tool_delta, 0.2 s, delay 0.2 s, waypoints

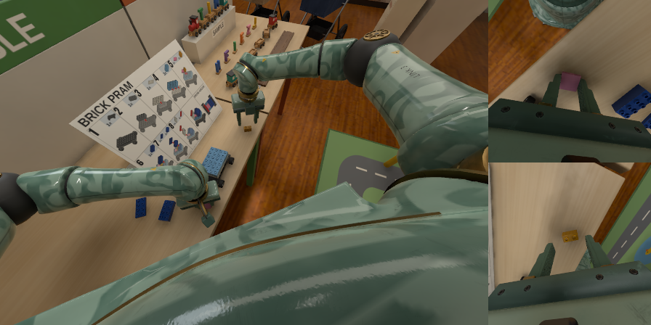R 14 498 462, 0 100 0, 98 0 18, 55. L -128 541 138, -1 100 0, -96 -1 -28, 31. Base. Camera 555, 0 88 48, 100 0 0

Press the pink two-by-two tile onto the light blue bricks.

R500500500 L499499471500499501490 B500500500
